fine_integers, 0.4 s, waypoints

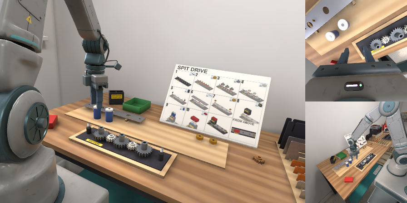R 451 159 965, 1 0 -100, -43 -90 0, 45. Base. Camera -69 -311 1220, 87 38 -32, 43 -90 9
45065,15912,96524,30629,-6860,141,4488,0,0,0

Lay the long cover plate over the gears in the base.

50288,17030,96700,28784,-12602,88,5088,0,2,-1
